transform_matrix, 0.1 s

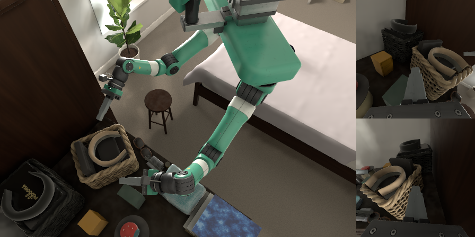R 604 111 1422, 59 68 -43, 64 -72 -26, 0. L 535 398 1422, 84 -32 -43, -23 -94 26, 0. Base. Camera 389 635 2243, -11 -48 -87, -98 22 1
right matrix: 0.488 0.641 0.592 0.604 0.122 -0.722 0.681 0.111 0.864 -0.260 -0.430 1.422; gripper: 0.000
left matrix: 0.488 -0.228 0.843 0.535 0.123 -0.938 -0.325 0.398 0.864 0.263 -0.430 1.422; gripper: 0.000
base: 0.000 0.000 0.000

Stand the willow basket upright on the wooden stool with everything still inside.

right matrix: 0.485 0.639 0.597 0.630 0.120 -0.725 0.679 0.125 0.866 -0.258 -0.428 1.394
left matrix: 0.488 -0.229 0.842 0.566 0.123 -0.937 -0.326 0.391 0.864 0.263 -0.430 1.394
